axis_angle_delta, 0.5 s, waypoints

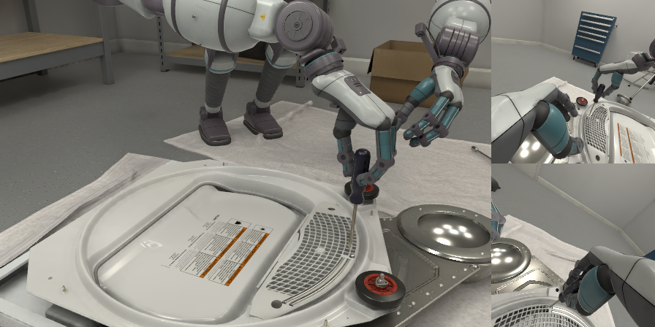R 957 -98 279, 1 -1 -100, 91 42 1, 14, tips 21 40 153, 34 75 154, 8 73 154. L 823 96 282, -7 -71 -70, -100 9 0, 46, tips 21 -25 153, 34 -91 155, 9 -92 154. Camera 1542 -504 600, -86 30 -41, 33 94 0

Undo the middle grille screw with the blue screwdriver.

right position: 0.0 0.0 0.1; rotation: 0.00 0.00 -1.00 52.0; gripper: 0.0; thumb: 0.3 1.9 -0.6; index: -0.4 -1.3 -0.5; middle: 0.1 -0.6 -0.2
left position: 0.0 0.1 0.0; gripper: 4.7; thumb: 0.0 0.1 0.0; index: 0.0 0.0 0.0; middle: 0.0 0.0 0.0
